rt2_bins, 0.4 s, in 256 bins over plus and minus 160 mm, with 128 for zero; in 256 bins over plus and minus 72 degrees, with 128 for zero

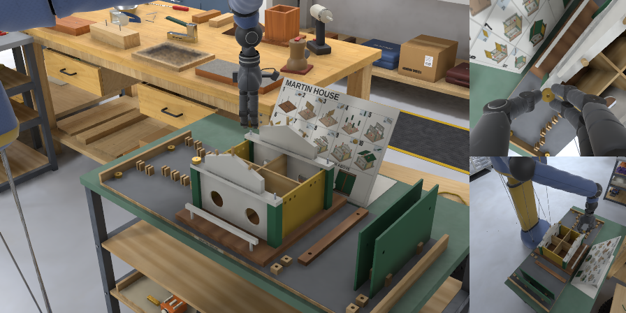R 843 -178 220, 0 -1 -100, -77 -64 1, 13, tips 0 -21 176, 15 15 178, -15 14 177. Base. Camera -241 -1313 968, 58 65 -49, 73 -68 -3

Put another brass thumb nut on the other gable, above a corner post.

0 128 128 125 128 128 128 255 128 128 128 128 128 128 128 128 128 128 128 128
